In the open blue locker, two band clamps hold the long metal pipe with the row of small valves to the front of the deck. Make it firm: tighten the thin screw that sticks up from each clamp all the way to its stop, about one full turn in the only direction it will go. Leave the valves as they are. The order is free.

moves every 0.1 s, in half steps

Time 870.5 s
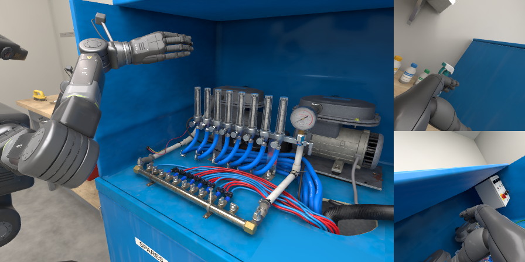C520 R482499433554519582581460457096t515488623i521606624m504606625r487607622l472604602e442542338 L392542532584515449446527420096t515512623i521394624m504394625r487393622l472396602e304611518

R496498500 L496498500
hold
Ri501500500r500489501l500498501
Ri502500500m501500500r500458494l502476507
R496496500i502500500m502500500r502437467l506446496
Rm502500500r503450448l507439468
Rr502477457l505462455
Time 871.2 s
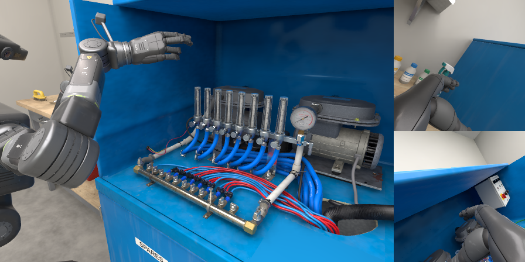C520 R482499433553519582581460457096t515488623i523605624m506606625r489543591l477549597e442542338 L392542532584515449446527420096t515512623i521394624m504394625r487393622l472396602e304611518

Rl501489465
Rl500500486
Ri500498501r500501495l500501494
R492508500496502504500t500506501i500491501m500494500
R486524498490506512500t500511501i500486501m500488500
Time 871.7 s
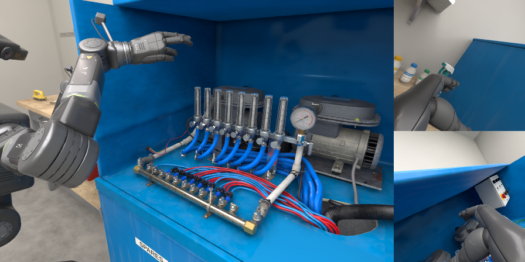C520 R482500433554520582581461457096t515489623i523602625m506605625r490540567l478539561e442542338 L392542532584515448446527420096t515512623i521394624m504394625r487393622l472396602e304611518

R478544498484512522500t500511501i501488500m500488500
R472560496478516528500t500512500i501490500m500488500
R470572496476518534500t500513500i500489500m500488500
R470576496474518536500t500512500i500488500m500488500
R472576498472518536500t500513500i500489500m500488500
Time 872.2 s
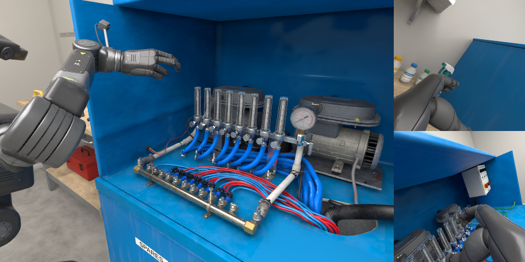C520 R476517431555547569583473452059t515509624i524582626m506585625r490540566l478539560e438530338 L392542532584515449446527420096t515512623i521394624m504394625r487393622l472396602e304611518

R472576498472518536500t500511500i500488500m500488500
R474578498472520536500t500510500i500494500m500488500
R474578498474520536500t500509500i500494500m500495500
R476578498474518536500t500502500m500495500
R478578498474518536500t500503500i500497500
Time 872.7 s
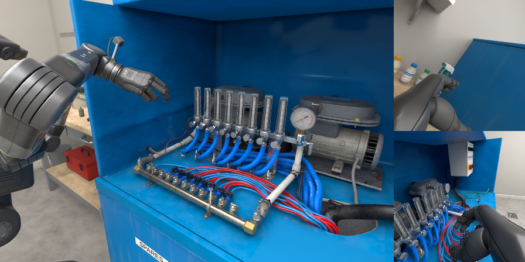C520 R470538430546576546581486443032t515523624i524570626m506571625r490540566l478539560e434517345 L392542532584515448446527420096t515512623i521394624m504394625r487393622l472396602e304611518

R480580498472518538500t500503499i500497499m500497499l501500499e484446548
R482580500472518536500t501513497i499493498m500494498r500500497l501500497e488448554
R484580500474518536500t500502500i500499500m500499500r500500499l501500500
R486582500474518536500t500506499i500497500m500497499r500500499l500500499
R490582500474520536500t499495502i500504501m500503501r500500502l500500501
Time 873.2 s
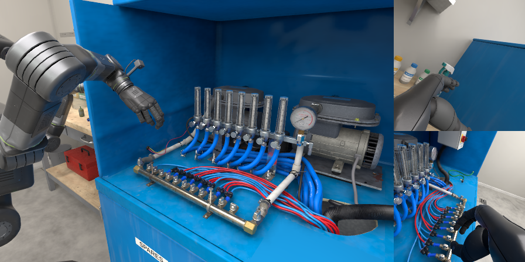C520 R465560429524595520574496433021t515529623i524565625m506566625r490540565l479539559e433507358 L392542532584515449446527420096t515512623i521394624m504394625r487393622l472396602e304611518

R490584500474520536500r500500501
R492582500478516532500t500495501
R494576500482512526500
R496564498488508516500e530522536
R496550498e528526518
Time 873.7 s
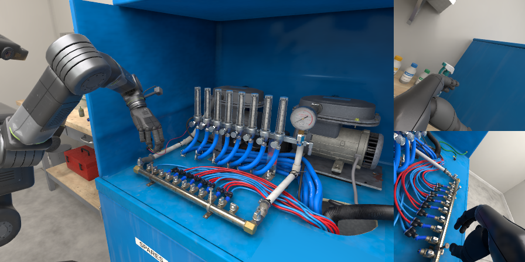C520 R463580428501600500565500424028t515525624i523568625m506568625r490540566l479539559e440508373 L392542532584515448446527420096t515512623i521394624m504394625r487393622l472396602e304611518

R496532498
hold
R498502500
hold
R498498500
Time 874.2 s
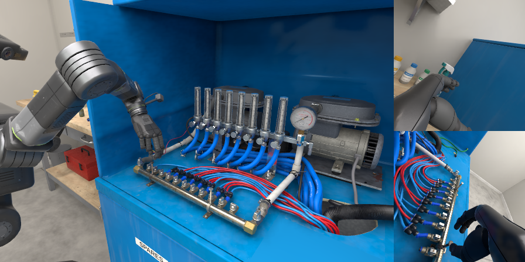C520 R463585428500600500564500424028t515525624i523568625m506568625r490540566l479539559e442510374 L392542532584515449446527420096t515512623i521394624m504394625r487393622l472396602e304611518

hold
hold
R496494498
hold
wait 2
R490508500t500504500i500497500m500497500
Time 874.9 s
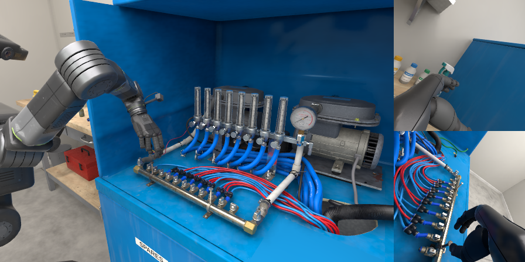C520 R462584428500600500564500424028t515525624i523568625m506568625r490540566l479539559e442510374 L392542532584515448446527420096t515512623i521394624m504394625r487393622l472396602e304611518

R482522500t501510498i500496499m500496499r500500499
R482532500t500503500i500498500m500498500r500500501
R488532500t500507498i500496499m500497499r500500499 L498498500
R494528500t501515495i499492498m500493497r500500497l500500498
R496520498t500501500i500499500m500499500r500501500l501500500
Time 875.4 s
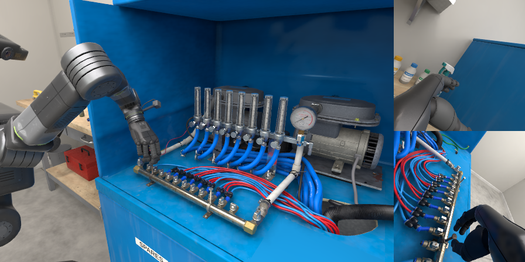C520 R460591428500600500565500424016t515533623i523563625m506564624r490540566l479539559e444511377 L392542532584515449446527420096t515512623i521394624m504394625r487393622l472396602e304611518

R498510498t499492502i501503501m500503501r500500501l500500501
Rt499489503i501505502m500504502
Rt500494502
Rt500498500
Rt500501500
Rt500507499i500493499m500496500
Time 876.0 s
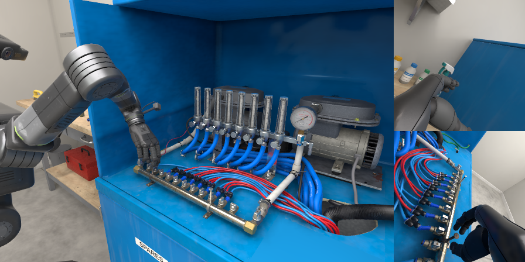C520 R460593428500600500564500424022t515528624i524565626m506565625r490540566l478539560e444512377 L392542532584515448446527420096t515512623i521394624m504394625r487393622l472396602e304611518

Rt500506500
Rt500505500i500494500m500496500
Rt500504500i500495500m500496500
Rt500504500i500495500m500496500
Rt500499500i500498500m500495500
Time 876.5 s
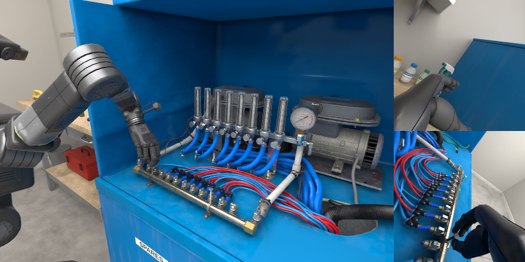C520 R460593428500600500564500424009t515535625i524558626m506559625r490540566l478539560e444512377 L392542532584515448446527420096t515512623i521394624m504394625r487393622l472396602e304611518

Rt500499500i499500500m500495500
Ri499500499m500495500
Rm500495500
Rt501506499i499495499m500500499
Rt501509497i499493498m500499498r500500497l501500497
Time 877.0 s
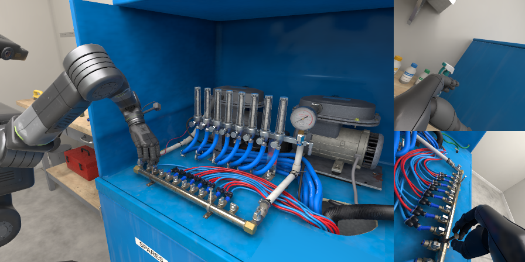C520 R460593428500600500564500424006t515534625i524558626m506552625r490540566l478539560e444512377 L392542532584515448446527420096t515512623i521394624m504394625r487393622l472396602e304611518

Rt501510497m500499498
Ri499493498r500500497
Rt501510497i499492498m500498499r500500497l501501497
R498498500500488500500t502511496i498492497
R498498500500468500500t502512496i498491497m500497499r500500497
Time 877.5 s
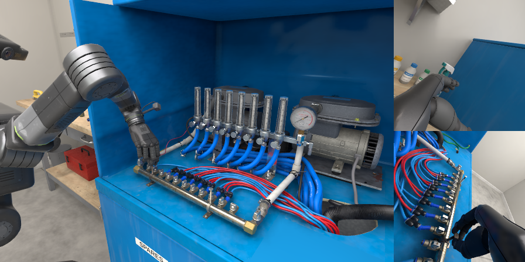C520 R460593428500600500565500424003t515536624i524557626m506552624r490540562l479540556e444512377 L392542532584515448446527420096t515512623i521394624m504394625r487393622l472396602e304611518

R498498498500440500500t502512496r500500497l500500498
R498498498500412500500i498490496l500500498
R498496498500392500500t502512496r500501497l500500498
R500496496500386500500t500513496i497490496l500501498e509608362
R500496498500402500500t500514495i497488496
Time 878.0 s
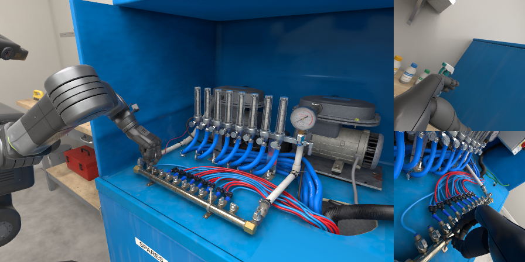C520 R460593428500600500599500490001t516537624i524557626m506550623r490541557l479540552e445524354 L392542532584515448446527420096t515512623i521394624m504394625r487393622l472396602e304611518

R498498500500432500500t500516494m500498499r499501499
R498496500500456498500i497487495l500501499
R498496500500466498500i497487495r500502499e506592468
R498498500500468500500e500576472
R498498500500468500500
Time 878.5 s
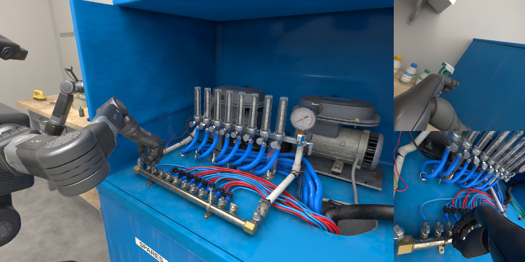C520 R460593428500600500594500533001t515538624i525556626m506550623r490543556l478542551e446548340 L393542532584515448446527420096t515512623i521394624m504394625r487393622l472396602e304611518

R496496500500468500500
R496496500498454500500
R496498500498430500500
R498496500500414500500
R498496500502410500500
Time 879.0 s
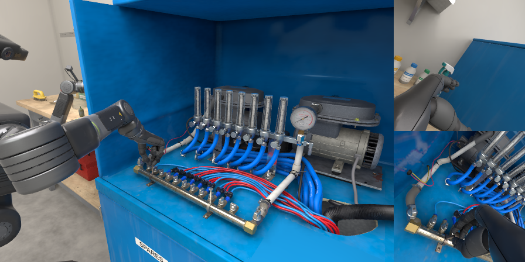C520 R460593427500600499568501573000t515539623i525556626m506550623r490543556l478542551e436539331 L392542532584515448446527420096t515512623i521394624m504394625r487393622l472396602e304611518

R500494502502412500500t501515495i497489496m500497499
R500494502502412500500t501513496i497490497e512548494
R498496504502406500500
R496496504502404498500t500515494i496488495
R494496504500412498500
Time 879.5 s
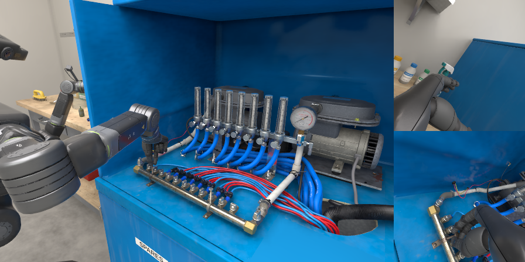C520 R461593428500600500497500600000t518538624i525557627m506548623r490543556l478542551e438548331 L393542532584515448446527420096t515512623i521394624m504394625r487393622l472396602e304611518

R494496502500432500500
R494496502500460500500t498516494i498489496m500499499
hold
hold
R494496500498498500500
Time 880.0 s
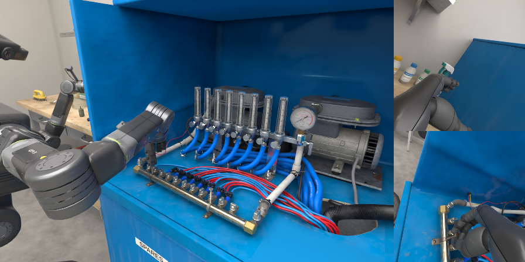C520 R461593428500600501466499594000t517538624i525556626m506548622r490543556l478542551e443554335 L393542532584515449446527420096t515512623i521394624m504394625r487393622l472396602e304611518

hold
hold
R496496500500500500500
hold
Rm499500500
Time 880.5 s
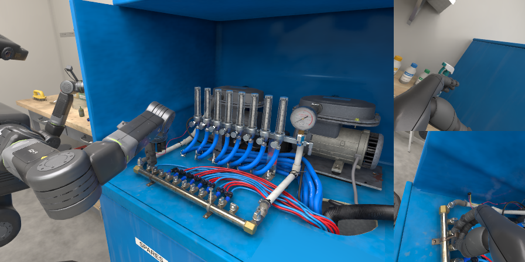C520 R461593428499600501465499594000t517538624i525556626m506548622r490543556l478542551e443554335 L392542532584515449446527420096t515512623i521394624m504394625r487393622l472396602e304611518

hold
hold
R496496502498510498500t499509497i498495498
R494496502498524498500t501501500i500499500
R494496500498546498500t501499500i500501500m500501500
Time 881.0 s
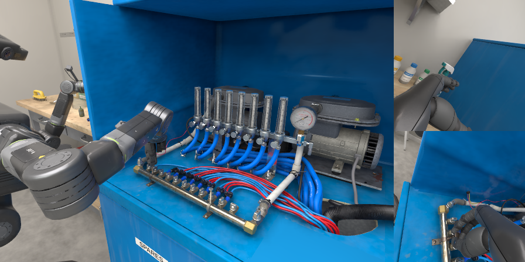C520 R461593428500600500472500596000t516537624i525556626m505548623r490543556l478542551e442553334 L393542532584515448446527420096t515512623i521394624m504394625r487393622l472396602e304611518

R494496500500566500500t501499500i500502500m500502500
R494496498500580500500t501499500i500503500m500503500e454428474
R494498498500584500500t501498500i500503500m500503500e450394488
R494498498500582500500t500493499i500507499m501511501r500498502l500499501e452378508
R494498500500580500500t499494500i499505500m501513502r500498506l500498505
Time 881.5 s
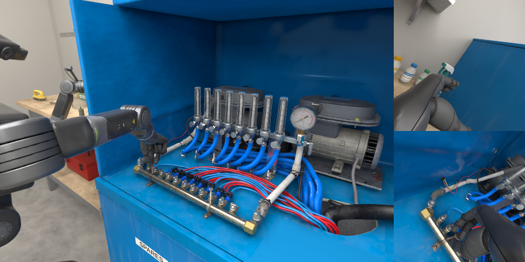C520 R461593428500600500528500596007t517534625i525560626m505553623r490543556l478542551e432534330 L392542532584515448446527420096t515512623i521394624m504394625r487393622l472396602e304611518

R494498500498578500500t498497500i499503500m502514502r500500505l500498504e482426530
R496498502498578498500m501505501r500499503l500500504e506464530
R498498500500584498500m500500501r500500502l501499504
R498498500502592498500l501499504
R498496500502600500500m500498500r500500502
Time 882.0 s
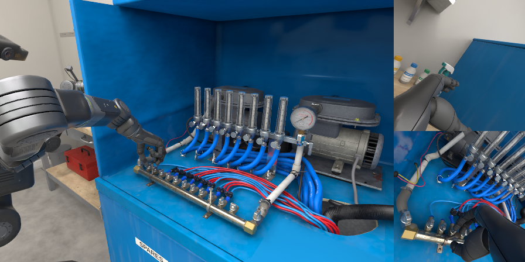C520 R460593427500600499587500549020t515530624i524564626m506565626r490541562l479539558e433522339 L393542532584515448446527420096t515512623i521394624m504394625r487393622l472396602e305611518

R498496502502610500500r500500502
R496498502500616500500l500500501
R496498504500618500500r499500502e519436640
R496498504500616500500e525472622
R496498502500614500500e523492602
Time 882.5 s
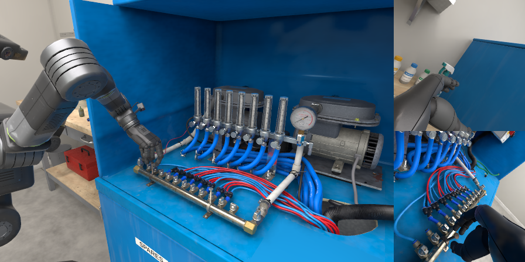C520 R460593428500600500589500454019t515530624i524564626m506564625r490541565l479539560e440509369 L392542532584515449446527420096t515512623i521394624m504394625r487393622l472396602e304611518

R496500498500586500500r500500501
R498498498500544500500
R498496498500514500500
hold
hold
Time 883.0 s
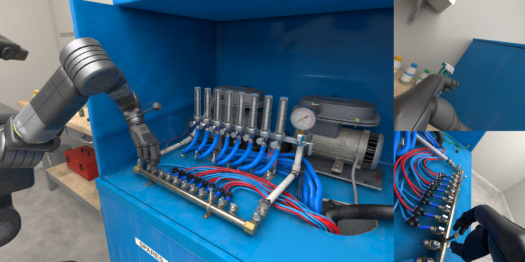C520 R460593428500600500564500423019t515530624i524564626m506564625r490541566l478539560e442509378 L392542532584515448446527420096t515512623i521394624m504394625r487393622l472396602e304611518

hold
hold
R498500498
R498500498
hold
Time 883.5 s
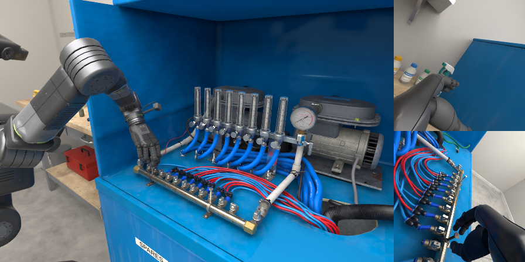C520 R460593428500600500565500424019t515530624i524564626m506564625r490541566l478539560e442509378 L392542532584515448446527420096t515512623i521394624m504394625r487393622l472396602e304611518

hold
Rt500505500i499493499m500495500
hold
Rt500505500i500494500m500495500
Rt500505500m500495500
Ri500501500m500495500
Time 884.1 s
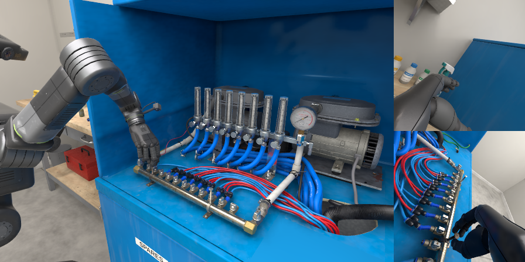C520 R460593428500600500565500424008t515535625i524558626m507558625r490541566l478539560e442509378 L392542532584515448446527420096t515512623i521394624m504394625r487393622l472396602e304611518

R498498500t500499500m500495500
Rm500495500
Rt501508498i499494499m500498499
Rt501514496i499491498m499496497r500500497l501500497
Rt501510498i499494499m499498498
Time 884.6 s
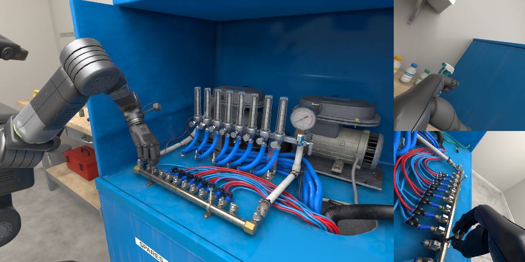C520 R460593428500600500565500424004t515536625i524557626m506553625r490541565l479539559e442509379 L392542532584515448446527420096t515512623i521394624m504394625r487393622l472396602e304611518

Rt501510497i499494498m500498498r500500497
Rt501511496i498493497m500498499r500500497l501501497
R500498498500488500500t501512496i498492497
R500498498500468500500r500500497
R500496498500440500500r500501497l500500498
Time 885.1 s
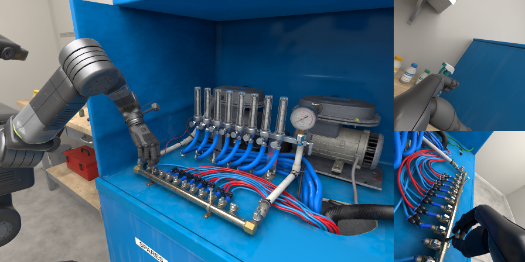C520 R460593428500600500571500430003t515537624i524557626m506552624r490541560l479540555e442509377 L392542532584515448446527420096t515512623i521394624m504394625r487393622l472396602e304611518

R500496498502412500500l500500498
R500498496502394500500
R500498498502390498500m500499500r500501498l500501498
R500496498500394498500t501514495i498491497m500499499
R500498500500408498500t501516494i498490496m500498499r500501498e491596394
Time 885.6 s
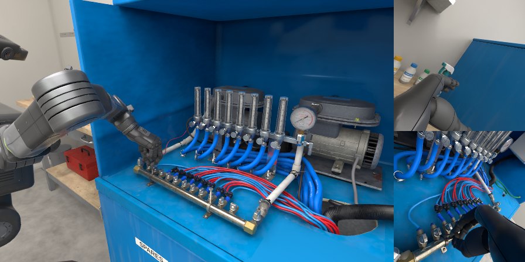C520 R460593427499600500600500507003t515537624i524558626m506551624r490542557l479541552e443525349 L392542532584515448446527420096t515512623i521394624m504394625r487393622l472396602e304611518

R498498502498414498500t502517494i498489496l500501499e469546418
R498496502498416498500i498488496r499501499e453508434
R500496500500414500500
R500496500500412500500t501511497i498491497m500502501
R500496502502412500500
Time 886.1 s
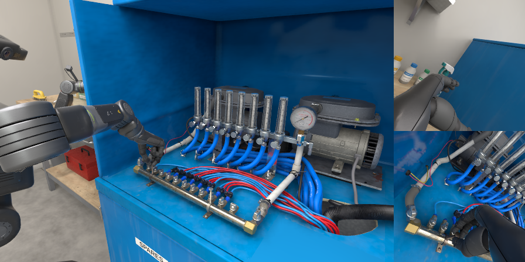C520 R460593427499600499569501572001t515539624i524558626m506551624r490543556l478542551e433531333 L392542532584515448446527420096t515512623i521394624m504394625r487393622l472396602e304611518

R500496502502414498500t500510496i498490496e496538478
R500496502502414498500t501511496
R498496502500412498500t501513495m501500500
R498496504500408500500t501515495i497489496m500499500
R496496504500414500500t501516494
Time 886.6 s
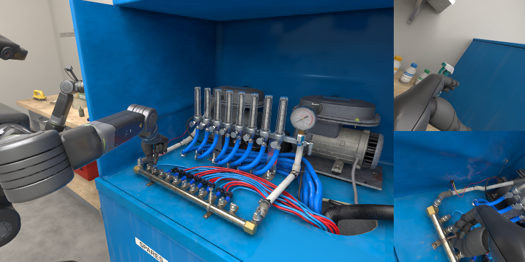C520 R461593428500600500502500600001t515538624i524557626m506551624r489543556l478542551e437544331 L393542532584515448446527420096t515512623i521394624m504394625r487393622l472396602e304611518

R496496504500424500500i497488495
R496496502498450500500m500501500
R496496502498476500500
hold
R494496500500498498500
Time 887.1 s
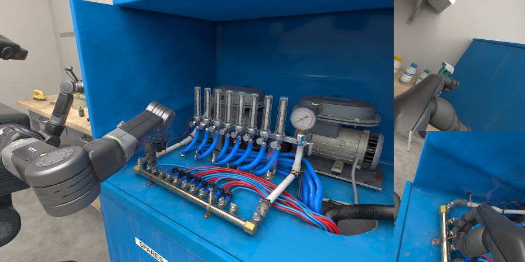C520 R461593428500600500466500594001t515538624i524556625m506551623r489543556l478542551e443553336 L393542532584515449446527420096t515512623i521394624m504394625r487393622l472396602e304611518

hold
hold
R498498500500500500500
hold
Rm501502501
